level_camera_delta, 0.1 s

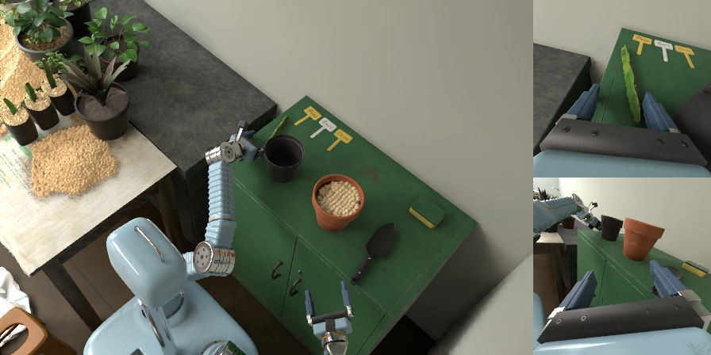R 223 1368 530, -8 7 99, 90 -42 10, 94. L 36 1414 1086, 56 51 65, 76 0 -65, 76. Camera 2332, 3 83 55, 100 -4 0

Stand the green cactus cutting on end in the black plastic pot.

R500500500500500500500 L501503502500500500501
